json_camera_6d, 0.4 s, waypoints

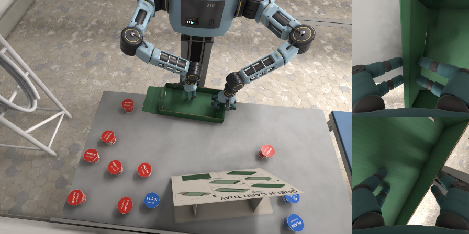R 59 -146 1136, -12 29 95, -27 -93 25, 84, tips 19 -50 131, 19 50 131, -19 50 131, -19 -50 131. L 248 -54 1102, -8 48 88, -98 -17 0, 21, tips 19 20 111, 19 -18 110, -19 -18 111, -19 18 111. Base. Camera 1799, 1 -49 -87
{"right": {"position": [0.059, -0.146, 1.136], "rotation": [-0.955, 0.231, -0.188, -0.273, -0.930, 0.246], "gripper": 0.084, "thumb": [0.019, -0.050, 0.131], "index": [0.019, 0.050, 0.131], "middle": [-0.019, 0.050, 0.131], "ring": [-0.019, -0.050, 0.131]}, "left": {"position": [0.248, -0.054, 1.102], "rotation": [-0.154, 0.862, -0.484, -0.985, -0.174, 0.004], "gripper": 0.021, "thumb": [0.019, 0.020, 0.111], "index": [0.019, -0.018, 0.110], "middle": [-0.019, -0.018, 0.111], "ring": [-0.019, 0.018, 0.111]}, "base": [0.000, 0.000, 0.000]}

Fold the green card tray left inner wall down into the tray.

{"right": {"position": [0.057, -0.143, 1.139], "rotation": [-0.953, 0.231, -0.195, -0.273, -0.935, 0.228], "gripper": 0.081, "thumb": [0.019, -0.050, 0.131], "index": [0.019, 0.048, 0.132], "middle": [-0.019, 0.050, 0.131], "ring": [-0.019, -0.051, 0.132]}, "left": {"position": [0.252, -0.048, 1.112], "rotation": [-0.159, 0.864, -0.477, -0.987, -0.121, 0.109], "gripper": 0.032, "thumb": [0.019, 0.027, 0.113], "index": [0.019, -0.020, 0.111], "middle": [-0.019, -0.021, 0.111], "ring": [-0.019, 0.027, 0.113]}, "base": [0.000, 0.000, 0.000]}
